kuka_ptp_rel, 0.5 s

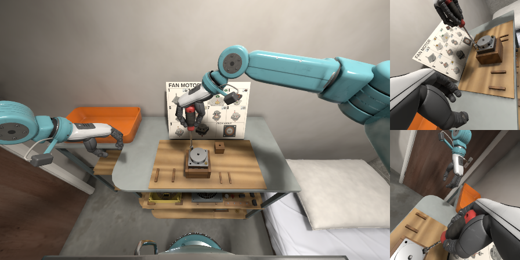R joints 102 25 -90 94 107 -56 -13, 462 15 266, -7 1 -100, 17 99 0, 18, tips 15 29 124, 23 62 125, 7 62 124. L joints 119 86 -118 130 85 -48 5, 398 287 202, -1 -1 -100, -76 64 0, 31, tips 15 -24 124, 24 -70 125, 6 -70 125. Torso joints 320. Base. Head 0 47. Camera 143 0 576, 68 0 -73, 0 -100 0

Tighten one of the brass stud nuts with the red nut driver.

R: PTP_REL {A1 -3.87, A2 -18.69, A3 6.36, A4 -33.60, A5 14.82, A6 -35.33, A7 -57.76}
R: GRIP(2.9)
L: PTP_REL {A1 -0.04, A2 -0.07, A3 -0.04, A4 0.10, A5 -0.20, A6 0.04, A7 0.22}
L: GRIP(30.7)
